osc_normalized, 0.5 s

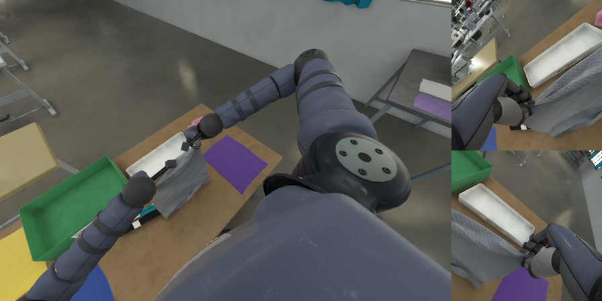R 482 -191 262, -1 0 -100, 99 17 -1, 0, tips 17 44 122, 22 58 125, 4 55 124, -13 51 122, -27 53 110. L 440 38 243, -1 0 -100, -98 -17 1, 0, tips 16 -43 123, 22 -55 126, 4 -52 124, -13 -48 121, -27 -50 110. Base. Head -40 56. Camera 104 -46 800, 43 -36 -83, -64 -77 0

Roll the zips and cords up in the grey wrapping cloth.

[-0.170, -0.034, 0.476, -0.023, 0.080, -0.033, 1.00, 0.000, 0.000, 0.000, 0.000, 0.000, 0.000, 0.000, 0.000, 0.000, 0.000, 0.000, 0.000, 0.000, 0.000, 0.000, -0.133, -0.015, 0.438, -0.006, 0.086, -0.028, 1.00, 0.000, 0.000, 0.000, 0.000, 0.000, 0.000, 0.000, 0.000, 0.000, 0.000, 0.000, 0.000, 0.000, 0.000, 0.000, 0.000, 0.000, 0.000, 0.000, 0.000]
